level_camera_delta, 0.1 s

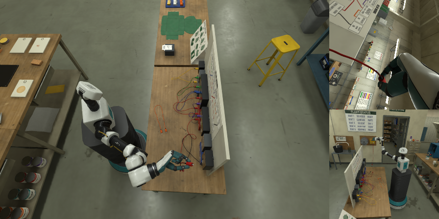R 62 817 155, 96 13 -23, 25 -18 95, 3, tips 14 33 123, 17 58 125, 7 45 63, -10 44 56, -22 42 51. Base. Camera 1562, -4 88 47, 100 5 0

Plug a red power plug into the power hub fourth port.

R510540508491488508497t507532485i506468482m500500500r500500500l501500500 B500500500
